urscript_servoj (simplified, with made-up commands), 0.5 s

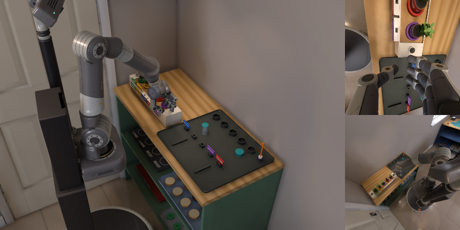R joints 17 0 49 133 -21 36 23, 442 201 151, 30 5 -95, 94 15 30, 19, tips 0 -22 176, 30 20 178, 0 20 178, -30 20 178. Torso joints 741. Base. Camera -47 -1231 1309, 27 73 -62, 94 -35 0
servoj([0.3009, -0.0059, 0.8536, 2.3268, -0.3697, 0.6269, 0.3963])
rq_move(223)
set_thumb([0.000, -0.022, 0.176])
set_index([0.030, 0.020, 0.178])
set_middle([0.000, 0.020, 0.178])
set_ring([-0.030, 0.020, 0.178])
set_torso([0.741])
set_base([0.000, 0.000, 0.0000])

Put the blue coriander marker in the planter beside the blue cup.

servoj([0.3061, 0.2929, 0.7133, 2.1500, -0.6309, 0.6365, 0.4083])
set_thumb([0.000, -0.023, 0.176])
set_base([0.000, 0.000, 0.0003])
